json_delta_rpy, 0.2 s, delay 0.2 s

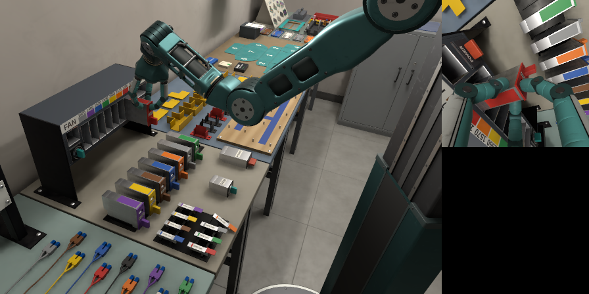R 538 -330 206, 18 -8 -98, -9 99 -10, 21, tips 0 -19 152, 14 8 151, -18 11 152. Base. Camera 395 551 684, -8 -81 -58, -100 4 7

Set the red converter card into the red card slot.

{"arm": {"position": {"x": 5.1, "y": -2.0, "z": 0.1}, "grip": 0.04, "index": {"index_x": 1.0, "index_y": 0.0, "index_z": 0.0}}}
